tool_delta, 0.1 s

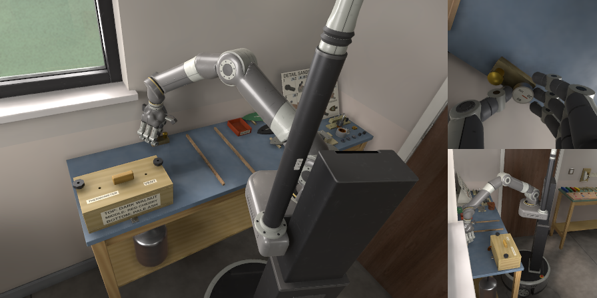R -238 820 1050, -11 99 9, -42 4 -91, 34, tips 0 -29 175, 30 25 177, 0 28 178, -30 26 177. Base. Camera 866, 7 63 77, 99 -11 0

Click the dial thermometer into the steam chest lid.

R499500489500500500485t500504499i500498500m500493499r500499500 B500500500
